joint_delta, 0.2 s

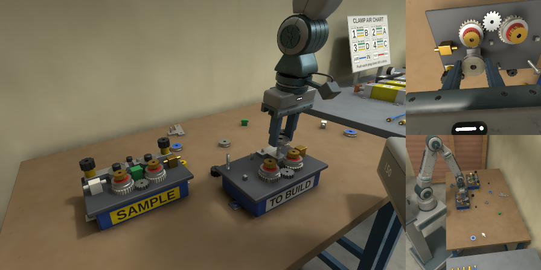R joints 5 19 -16 142 13 14 5, 370 -116 117, 8 -6 -99, 61 80 0, 38. Torso joints 556. Base. Camera 345 397 359, 36 -83 -42, -92 -38 -5

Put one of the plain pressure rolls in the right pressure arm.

R505508507499505493498490 B500500500
